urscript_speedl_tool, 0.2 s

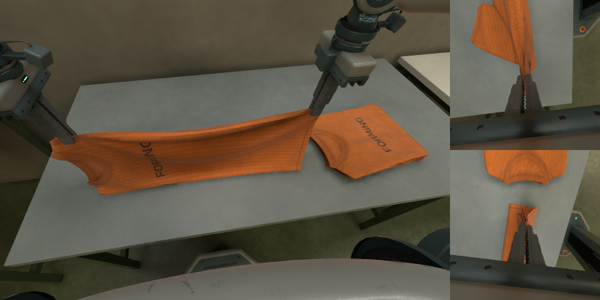R 235 355 374, 0 100 -1, 15 -1 -99, 4. L -365 355 283, 0 100 -1, 15 -1 -99, 5. Base. Head -8 55. Camera 1394, 0 82 57, 100 0 0

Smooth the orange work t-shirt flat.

speedl(in_tool([0.000, 0.005, -0.032, 0.00, 0.00, 0.00]), a=5) # right
rq_move(250) # right
speedl(in_tool([-0.006, 0.004, -0.032, 0.00, 0.00, 0.00]), a=5) # left
rq_move(250) # left
set_base([0.000, 0.000, 0.00])
set_head([0.00, 0.00])
